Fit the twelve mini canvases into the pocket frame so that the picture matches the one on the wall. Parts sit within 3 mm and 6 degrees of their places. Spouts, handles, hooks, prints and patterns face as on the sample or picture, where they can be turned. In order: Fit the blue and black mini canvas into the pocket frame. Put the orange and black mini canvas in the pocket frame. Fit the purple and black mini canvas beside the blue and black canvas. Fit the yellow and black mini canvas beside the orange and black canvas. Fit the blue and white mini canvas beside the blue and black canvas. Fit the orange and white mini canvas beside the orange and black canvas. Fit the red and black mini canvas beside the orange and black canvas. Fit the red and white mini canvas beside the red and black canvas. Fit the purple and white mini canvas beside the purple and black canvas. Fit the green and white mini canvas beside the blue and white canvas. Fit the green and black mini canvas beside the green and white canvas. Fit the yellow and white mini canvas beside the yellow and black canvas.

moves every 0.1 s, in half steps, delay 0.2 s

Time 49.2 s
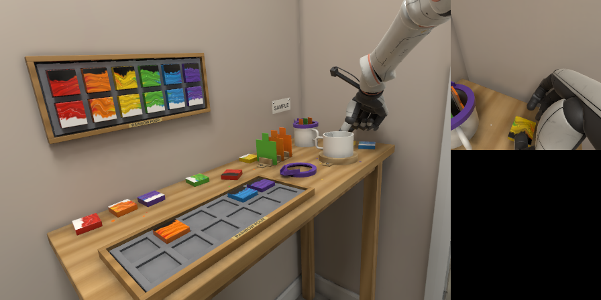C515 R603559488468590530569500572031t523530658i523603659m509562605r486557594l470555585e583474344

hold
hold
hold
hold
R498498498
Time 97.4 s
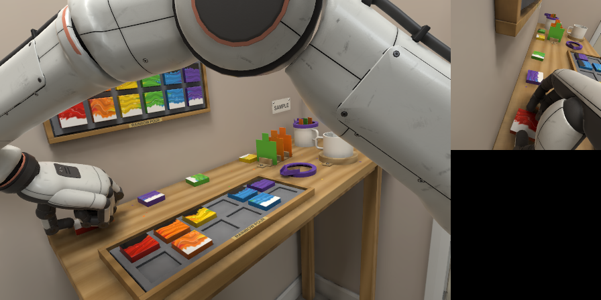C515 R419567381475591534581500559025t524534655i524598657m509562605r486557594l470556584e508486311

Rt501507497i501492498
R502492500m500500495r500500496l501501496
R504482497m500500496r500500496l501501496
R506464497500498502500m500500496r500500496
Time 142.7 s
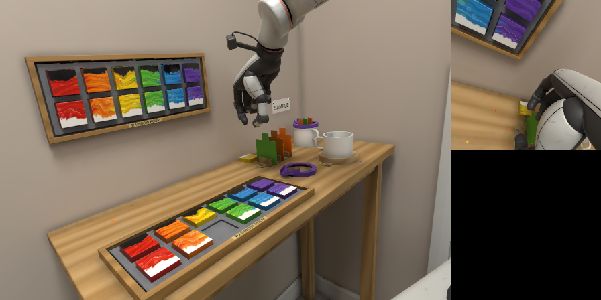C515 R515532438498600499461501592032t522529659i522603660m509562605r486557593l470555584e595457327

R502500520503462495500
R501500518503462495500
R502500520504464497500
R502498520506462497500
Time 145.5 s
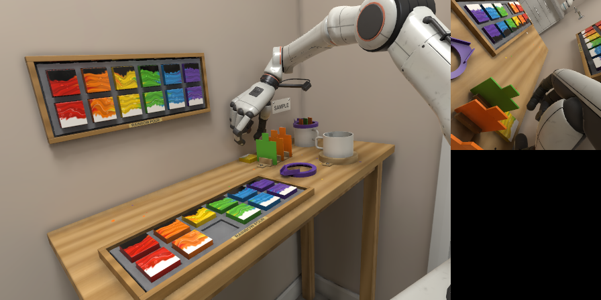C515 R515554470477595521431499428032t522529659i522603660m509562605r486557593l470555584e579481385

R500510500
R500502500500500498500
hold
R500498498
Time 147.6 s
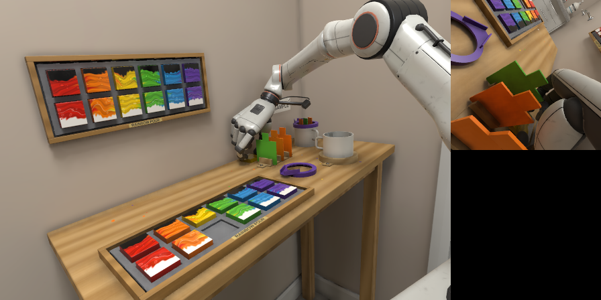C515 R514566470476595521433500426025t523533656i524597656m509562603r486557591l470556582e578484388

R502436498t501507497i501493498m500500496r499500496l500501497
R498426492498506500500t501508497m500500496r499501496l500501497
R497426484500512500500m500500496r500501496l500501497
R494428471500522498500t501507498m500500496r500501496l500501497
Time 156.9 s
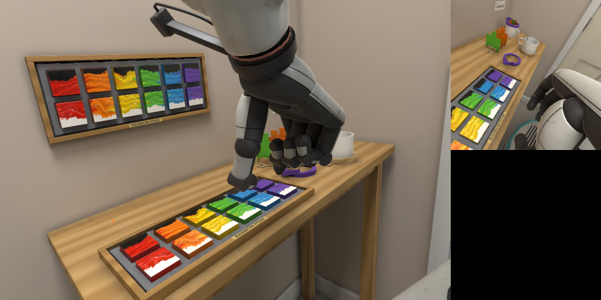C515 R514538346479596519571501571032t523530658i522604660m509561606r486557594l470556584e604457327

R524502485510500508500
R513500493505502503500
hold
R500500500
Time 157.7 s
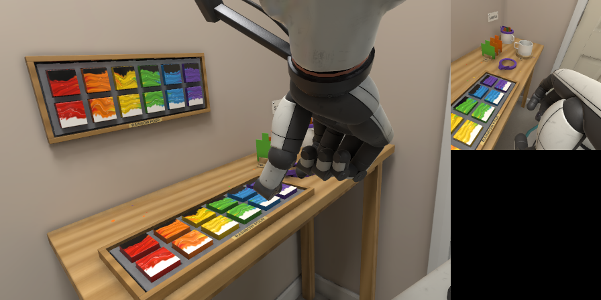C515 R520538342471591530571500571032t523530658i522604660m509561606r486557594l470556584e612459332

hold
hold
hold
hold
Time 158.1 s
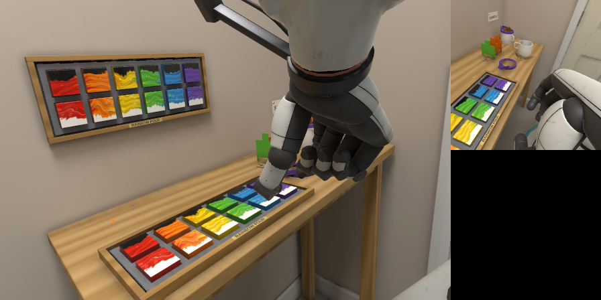C515 R520538342471591529571500571032t523530658i522604660m509561606r486557594l470556584e612459332

hold
hold
hold
hold
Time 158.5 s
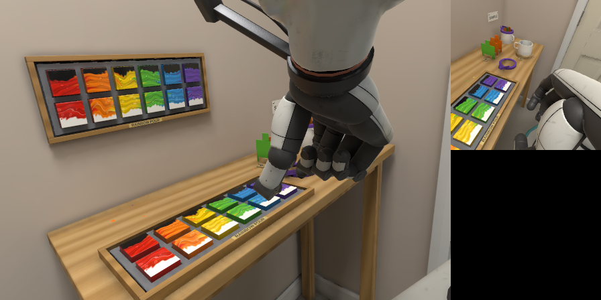C515 R520538342471591529571500571032t523530658i522604660m509561606r486557594l470556584e612458332

done
